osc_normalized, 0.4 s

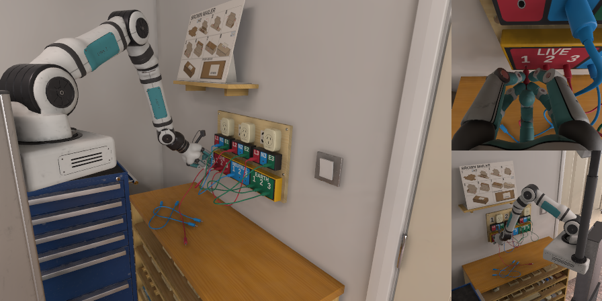R 718 24 198, 70 -32 -64, -72 -32 -62, 16, tips 0 -18 147, 17 -5 147, 4 8 144, 12 -17 93, -11 -1 144. Camera -250 -697 593, 81 53 -26, 55 -84 2

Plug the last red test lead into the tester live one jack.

[0.016, -0.006, 0.011, 0.000, 0.000, 0.000, 0.85, 0.000, 0.000, 0.000, 0.000, 0.000, 0.000, 0.000, 0.000, 0.000, 0.000, 0.000, 0.000, 0.000, 0.000, 0.000]
